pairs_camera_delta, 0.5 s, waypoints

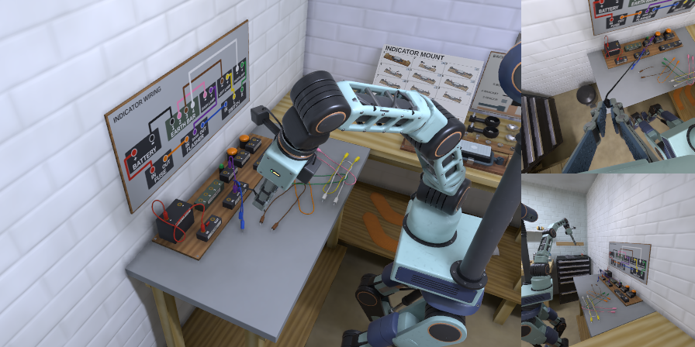R 7 46 808, -27 51 82, 51 -64 57, 11. Base. Camera 1009, 0 -77 -63

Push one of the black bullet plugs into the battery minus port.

position x=+23 y=+49 z=-38 rotation rx=+0.0 ry=+0.1 rz=-0.5 grip=-11 | base forward=+0 left=+0 turn_left=+0.0
